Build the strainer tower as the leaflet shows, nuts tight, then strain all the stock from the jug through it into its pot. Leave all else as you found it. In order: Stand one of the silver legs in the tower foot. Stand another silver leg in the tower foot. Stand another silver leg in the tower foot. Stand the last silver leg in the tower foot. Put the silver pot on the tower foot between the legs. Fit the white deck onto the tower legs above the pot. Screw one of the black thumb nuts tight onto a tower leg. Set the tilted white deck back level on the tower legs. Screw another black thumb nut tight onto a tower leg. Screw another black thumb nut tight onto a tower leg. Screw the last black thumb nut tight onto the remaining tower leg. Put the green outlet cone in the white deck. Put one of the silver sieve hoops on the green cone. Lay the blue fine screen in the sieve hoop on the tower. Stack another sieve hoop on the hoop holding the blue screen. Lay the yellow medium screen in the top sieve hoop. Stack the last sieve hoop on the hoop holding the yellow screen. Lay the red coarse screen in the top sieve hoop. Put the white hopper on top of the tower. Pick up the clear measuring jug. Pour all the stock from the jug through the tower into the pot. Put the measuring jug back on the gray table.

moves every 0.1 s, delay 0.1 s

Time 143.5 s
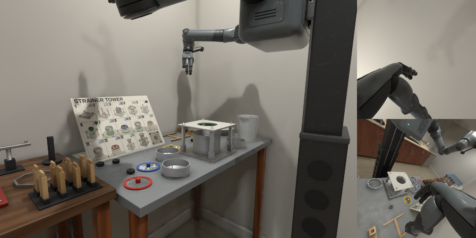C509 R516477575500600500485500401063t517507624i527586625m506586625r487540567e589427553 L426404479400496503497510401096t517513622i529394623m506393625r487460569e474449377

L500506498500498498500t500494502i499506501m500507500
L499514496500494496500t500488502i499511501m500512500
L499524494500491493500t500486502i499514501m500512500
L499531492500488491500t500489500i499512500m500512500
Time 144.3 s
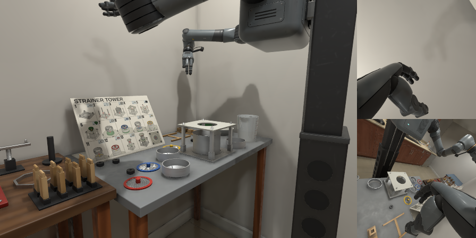C509 R516477575500600500485500401063t517507624i527586625m506586625r487540567e589427553 L425423474403515480521510403062t517493624i527416625m506415625r487460567e477457381

L498537489504485489500t500496500i500504500m500504500
L498537489504485489500t500497500
L498537489505485489500t500495500m500503500r500500499
L498537489506485490500t499500500m500501500r500500499
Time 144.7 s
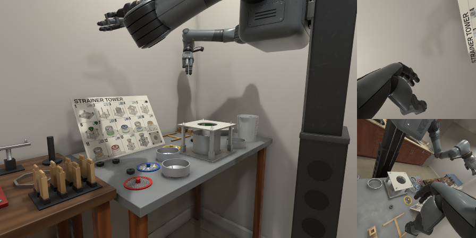C509 R516477575500600500485500401063t517507624i527586625m506586625r487540567e589427553 L424441468414533461544510411049t517487624i526422625m506421625r487460567e480464386

L498537489506486490500t500499500r500501500e508512506
L498537489506486490500m500499500r500500501
L498538488507485491500
L498538487508485492500
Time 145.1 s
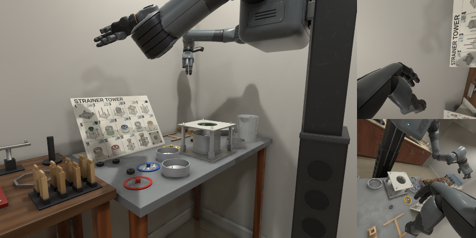C509 R516477575500600500485500401063t517507624i527586625m506586625r487540567e589427553 L424458463431549448564509424046t517485624i526422625m506423625r487460567e484470389

L498537488508486492500
L498537488509485492500
L498537488509485493500
L497538488509486493500
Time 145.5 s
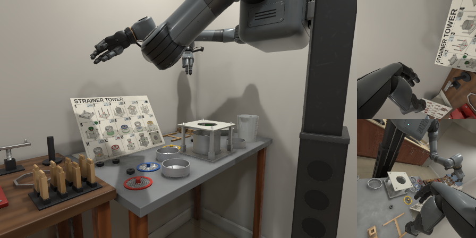C509 R516477575500600500485500401063t517507624i527586625m506586625r487540567e589427553 L423475457451564441581508441046t517484624i526422625m506422625r487460567e490476391

L497538489510486494500
L497538490511486494500
L497538490511486495500e510508501
L496539491511485496500
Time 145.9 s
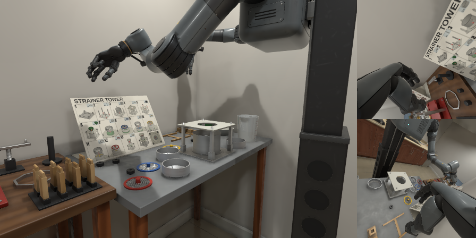C509 R516477575500600500485500401063t517507624i527586625m506586625r487540567e589427553 L423493452471577443592506462046t517484624i526422625m506422625r487460567e496481393

L496539492511486496500
L495540493511486497500
L495540495512486498500
L495540495512486498500
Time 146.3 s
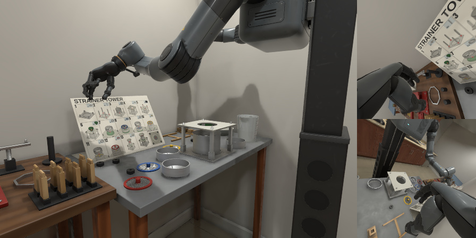C509 R516477575500600500485500401063t517507624i527586625m506586625r487540567e589427553 L421511449488587453599505484046t517484624i526422625m506422625r487460567e500485394

L496540495512486499500
L496540495512485500500
L496540496512485500500
L497540497512486501500
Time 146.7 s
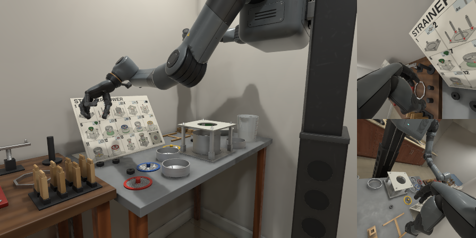C509 R516477575500600500485500401063t517507624i527586625m506586625r487540567e589427553 L420529448499595468600503507046t517484624i526422625m506422625r487460567e504487397

L497540497512486502500
L497540497512486502500e503501504
L498538497511486503500
L498535497510487503500
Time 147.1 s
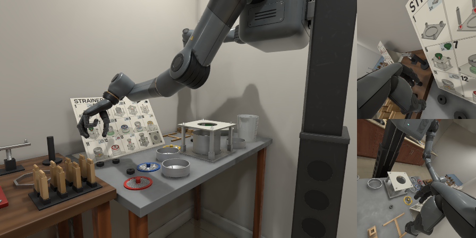C509 R516477575500600500485500401063t517507624i527586625m506586625r487540567e589427553 L419548447503599486596501529046t517484624i526422625m506422625r487460567e507488400

L499529498508490503500
L500521499506493503500
L500511499504496502500
hold
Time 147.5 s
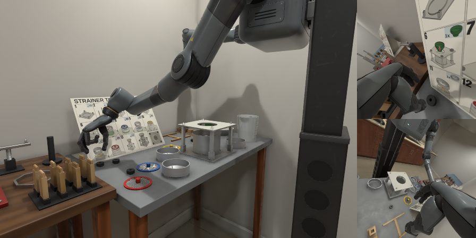C509 R516477575500600500485500401063t517507624i527586625m506586625r487540567e589427553 L418561447501600499590500544046t517484624i526422625m506422625r487460567e508488403

L500500500
hold
hold
L504505505
L507511509
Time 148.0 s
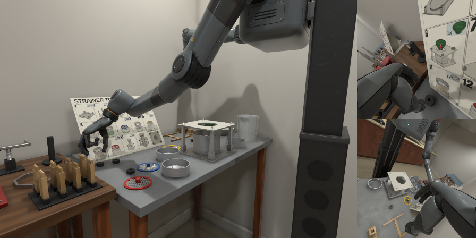C509 R516477575500600500485500401063t517507624i527586625m506586625r487540567e589427553 L418562447500600500589500545046t517484624i526422625m506422625r487460567e508489403

L505516507
L501519502499500500500
L500519499
L499516499
